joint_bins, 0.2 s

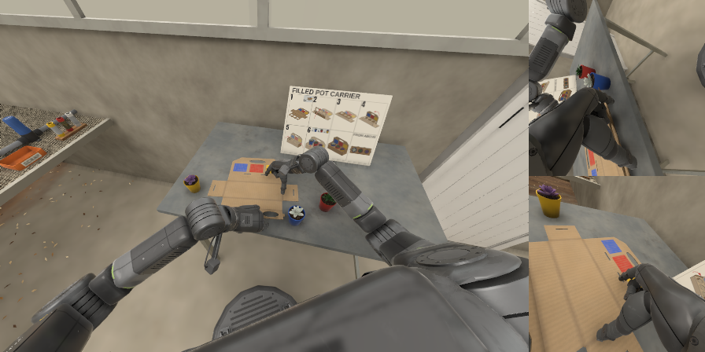R joints 20 33 -17 102 46 -69 10, 484 -211 30, -4 23 -97, 96 28 2, 67, tips 16 -9 124, 15 103 124, 6 43 74, -10 40 66, -19 34 61. L joints 39 20 -66 119 41 -73 -36, 328 -62 52, 46 -2 -89, 27 96 11, 72, tips 15 12 123, 15 -106 124, 6 -44 74, -10 -40 66, -21 -39 60. Torso joints 347. Base. Head -19 49. Camera 70 -26 595, 62 -21 -76, -32 -95 0

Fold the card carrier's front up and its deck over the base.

122 128 137 127 121 129 145 179 128 128 128 128 128 128 128 128 128 128 128 128 128 128 128 132 123 123 122 127 126 122 194 128 128 128 128 128 128 128 128 128 128 128 128 128 128 128 128 128 128 128 128 128
